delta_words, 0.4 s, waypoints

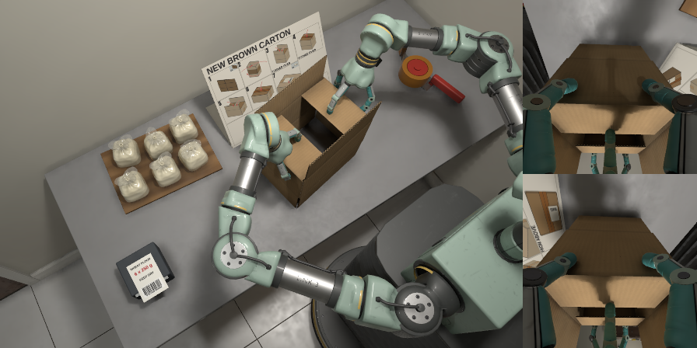R 240 1031 683, -23 95 -22, 26 -16 -95, 106, tips 0 -61 147, 51 29 147, -54 32 146. L 56 1033 509, 24 95 21, -94 17 31, 105, tips 0 59 147, 52 -29 147, -55 -31 147. Base. Camera 1252, 0 92 40, 100 0 0

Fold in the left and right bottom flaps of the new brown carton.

R left 1 down 4 near 2 tipaway 9 tipright 9 close 1t500501500i500500500m501498500 L right 1 up 11 away 2 tipnear 12 tipleft 13 open 5t500504499i503497499m499500500 B500500500
